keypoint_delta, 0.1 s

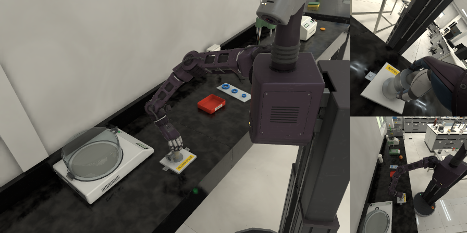R -92 874 940, 0 100 0, 69 0 -73, 52, tips 13 5 105, 18 70 105, 3 70 105, -11 64 103, -24 65 92. Base. Camera 970, -6 60 79, 99 10 0

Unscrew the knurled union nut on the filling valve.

R499500500527500527476499474t500496500i499507500m500506500r500513500l500512499 B500500500
